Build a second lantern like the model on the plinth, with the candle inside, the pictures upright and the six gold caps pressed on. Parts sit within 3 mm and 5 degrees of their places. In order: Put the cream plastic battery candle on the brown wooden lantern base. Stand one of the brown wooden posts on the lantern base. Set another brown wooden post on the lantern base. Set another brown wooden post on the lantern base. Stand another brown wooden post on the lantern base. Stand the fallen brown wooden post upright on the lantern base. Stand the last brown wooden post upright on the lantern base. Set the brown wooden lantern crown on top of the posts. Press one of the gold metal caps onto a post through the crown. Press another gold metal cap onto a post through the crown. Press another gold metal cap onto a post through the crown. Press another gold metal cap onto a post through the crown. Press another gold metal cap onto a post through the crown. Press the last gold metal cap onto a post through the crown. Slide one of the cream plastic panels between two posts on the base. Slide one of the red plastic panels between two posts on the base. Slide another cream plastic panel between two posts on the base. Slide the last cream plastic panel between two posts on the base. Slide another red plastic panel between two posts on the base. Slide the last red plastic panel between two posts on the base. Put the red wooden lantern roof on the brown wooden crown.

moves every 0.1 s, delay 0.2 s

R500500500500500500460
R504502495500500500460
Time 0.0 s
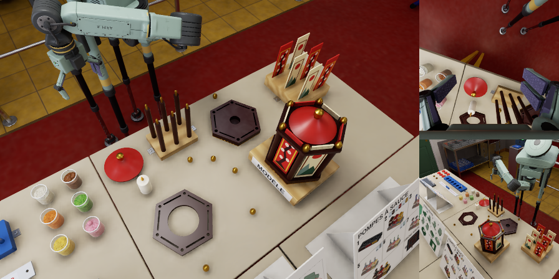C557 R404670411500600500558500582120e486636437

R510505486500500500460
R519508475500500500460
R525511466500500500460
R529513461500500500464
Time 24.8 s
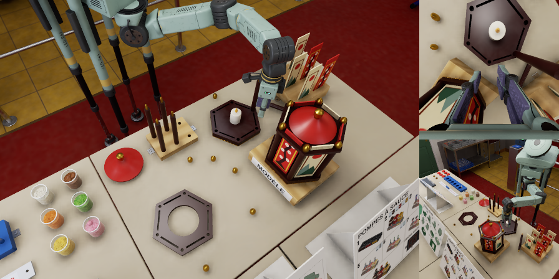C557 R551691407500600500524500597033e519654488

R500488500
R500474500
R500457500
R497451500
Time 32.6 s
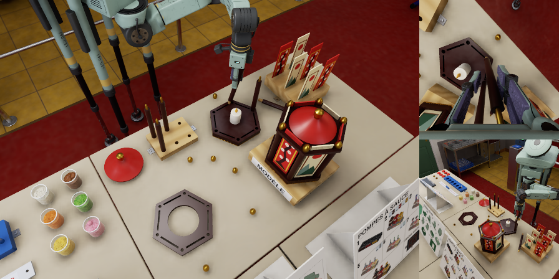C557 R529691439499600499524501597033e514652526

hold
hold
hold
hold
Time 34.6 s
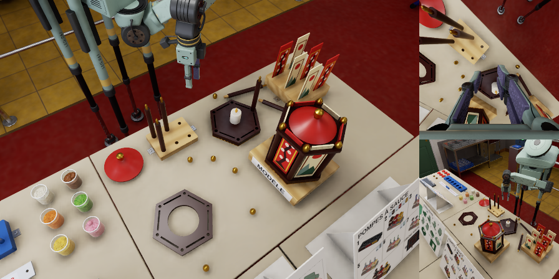C557 R487667416500600500524500597033e510632502

R458506477e497502462
R467514482e499507468
R481522490e506519478
R493527496e510523490
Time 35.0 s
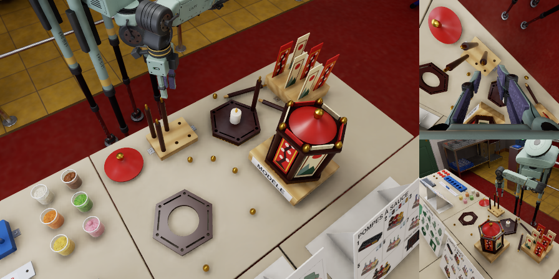C557 R469669406501600500523500597033e510632484

R500530499
R501529500
R500527500
R500523501
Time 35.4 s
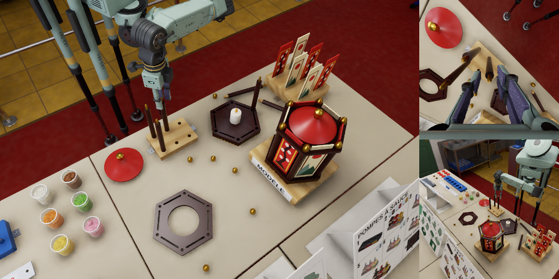C557 R466680404500600500523500597033e513639478

R501514500
R501505500500499500500
R500500500
hold
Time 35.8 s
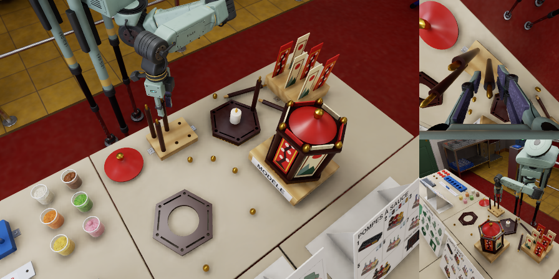C557 R466688404500600500524500597033e514643479

R500500500500500500467
hold
hold
hold
hold
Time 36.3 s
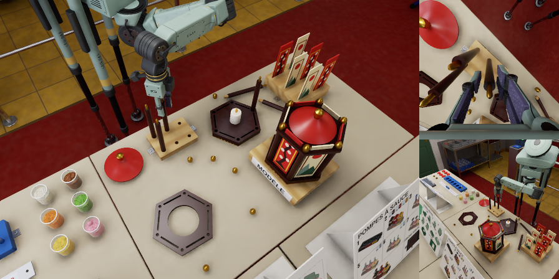C557 R466688404500600500523500597029e514643479

hold
R500498500
R500488500
R502477500
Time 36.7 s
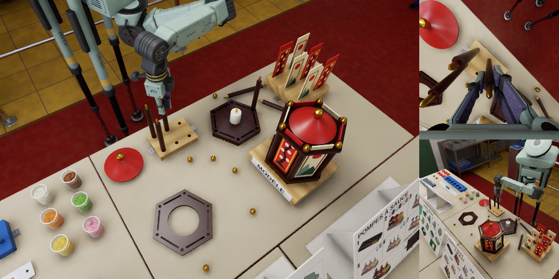C557 R466688404500600500523500597016e514643479

R515473498
R531476495
R545485493
R552494491
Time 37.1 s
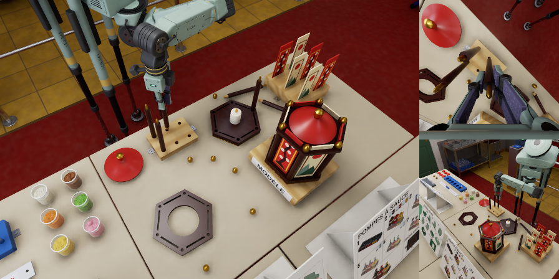C557 R468681404500600500523500597016e513641479

R555499491
R556500491
R557500491
R556500491501500499500
